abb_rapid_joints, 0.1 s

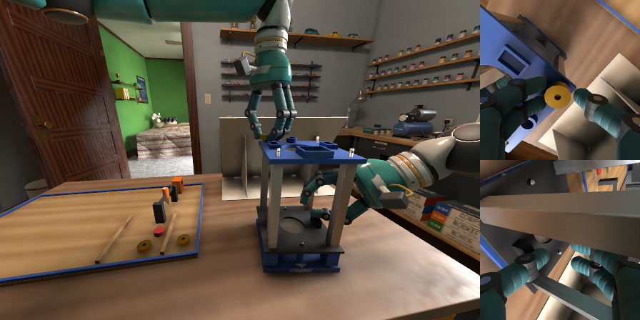R joints 64 46 -57 83 -67 49 119, 523 -15 97, 4 81 -58, 2 58 81, 22, tips 0 -20 145, 12 19 146, -12 19 146. L joints 101 42 -70 77 -85 96 115, 539 93 239, 0 0 -100, 52 85 0, 28, tips 0 23 145, 12 -22 146, -12 -22 146. Torso joints 470. Base. Head 19 17. Camera 195 31 286, 90 32 -30, 33 -94 0
T_ROB_R: MoveAbsJ [64.2,45.8,-57.0,82.9,-66.7,48.7,119.4], vmax, fine, tool0;
T_ROB_R: g_MoveTo 21.6;
T_ROB_R: Set_thumb [0.0,-19.8,145.1];
T_ROB_R: Set_index [11.5,18.9,146.5];
T_ROB_R: Set_middle [-11.5,18.9,146.5];
T_ROB_L: MoveAbsJ [101.0,42.4,-70.0,76.9,-85.0,95.6,114.8], vmax, fine, tool0;
T_ROB_L: g_MoveTo 27.6;
T_ROB_L: Set_thumb [0.0,22.8,145.1];
T_ROB_L: Set_index [11.5,-21.8,146.1];
T_ROB_L: Set_middle [-11.5,-22.0,146.2];
Set_torso [470.0];
Set_base [0.0,0.0,0.0];
Set_head [19.4,17.2];

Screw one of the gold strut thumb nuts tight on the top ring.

T_ROB_R: MoveAbsJ [64.1,45.7,-57.0,82.8,-66.7,48.8,119.2], vmax, fine, tool0;
T_ROB_R: g_MoveTo 27.7;
T_ROB_R: Set_thumb [0.0,-25.2,147.2];
T_ROB_R: Set_index [11.5,18.8,146.2];
T_ROB_R: Set_middle [-11.5,18.8,146.2];
T_ROB_L: MoveAbsJ [101.4,42.7,-70.7,77.4,-84.5,95.1,144.5], vmax, fine, tool0;
T_ROB_L: Set_thumb [0.0,22.9,145.1];
T_ROB_L: Set_index [11.5,-21.9,146.0];
T_ROB_L: Set_middle [-11.5,-22.1,146.2];
Set_base [0.0,0.1,0.0];
